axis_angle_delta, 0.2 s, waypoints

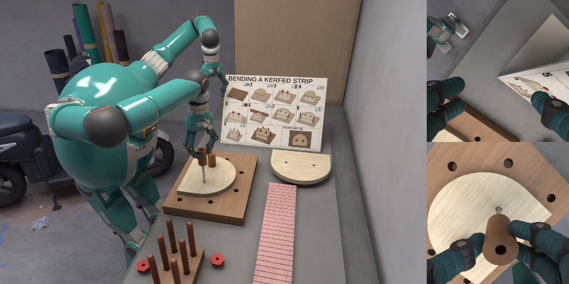R 423 -67 191, 1 -2 -100, -58 -82 1, 18, tips 0 -18 144, 12 18 146, -12 18 146. L 301 288 225, 0 0 -100, 69 73 0, 62, tips 0 40 146, 12 -39 147, -12 -39 147. Base. Camera 821 -776 739, -38 76 -53, 91 42 -6

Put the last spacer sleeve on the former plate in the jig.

right position: 0.0 0.0 -1.7; rotation: 0.89 0.45 -0.09 0.1; gripper: 0.3; thumb: 0.0 1.6 -0.7; index: 0.0 -1.4 -0.5; middle: 0.0 -1.4 -0.5
left position: 0.0 0.0 0.0; gripper: 6.2; thumb: 0.0 0.0 0.0; index: 0.0 0.0 0.0; middle: 0.0 0.0 -0.1
